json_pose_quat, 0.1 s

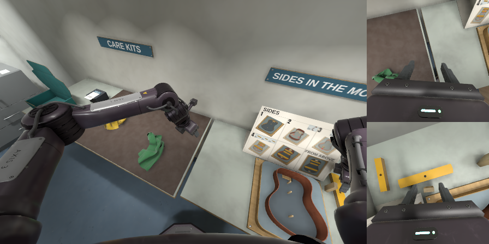R 318 -757 910, -25 -30 -92, -76 64 0, 56. L 547 -56 1053, 30 -32 -90, -73 -68 0, 70. Base. Camera 136 -6 1561, 68 -2 -73, -3 -100 0
{"right": {"position": [0.318, -0.757, 0.910], "rotation": [0.181, 0.413, -0.888, 0.083], "gripper": 0.056}, "left": {"position": [0.547, -0.056, 1.053], "rotation": [0.088, 0.894, -0.388, 0.206], "gripper": 0.070}, "base": [0.000, 0.000, 0.000]}

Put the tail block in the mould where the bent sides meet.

{"right": {"position": [0.317, -0.757, 0.907], "rotation": [0.181, 0.417, -0.887, 0.084]}, "left": {"rotation": [0.088, 0.894, -0.388, 0.207]}}
